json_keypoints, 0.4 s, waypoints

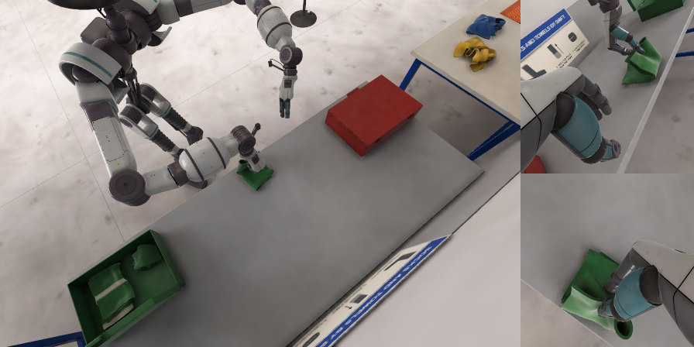R 671 -201 916, -45 23 -86, 77 -40 -51, 0, tips 20 43 155, 29 63 155, 5 61 154. L 752 107 975, 5 -17 -99, -24 96 -17, 48, tips 21 -24 154, 30 -92 155, 6 -93 155. Base. Camera 966 -697 1988, -20 38 -90, 95 32 -7
{"right": {"points": [724.8, -228.9, 1019.1, 663.2, -196.8, 920.7, 678.5, -204.7, 910.6], "thumb": [20.4, 43.0, 155.4], "index": [28.9, 62.7, 154.8], "middle": [5.2, 61.4, 154.5]}, "left": {"points": [746.2, 127.1, 1093.3, 743.6, 139.9, 969.2, 760.0, 74.5, 981.0], "thumb": [21.4, -23.7, 153.7], "index": [29.7, -92.3, 154.8], "middle": [6.3, -92.7, 154.7]}, "base": [0.0, 0.0, 0.000]}

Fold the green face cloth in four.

{"right": {"points": [752.6, -237.7, 1006.7, 681.1, -201.9, 916.7, 695.4, -209.0, 904.7], "thumb": [22.6, 68.1, 147.3], "index": [28.6, 50.1, 150.0], "middle": [6.6, 56.0, 151.5]}, "left": {"points": [746.4, 128.0, 1094.4, 743.3, 140.8, 970.2, 760.3, 75.2, 982.1], "thumb": [21.4, -23.2, 153.6], "index": [29.4, -92.5, 154.9], "middle": [6.3, -92.8, 154.7]}}
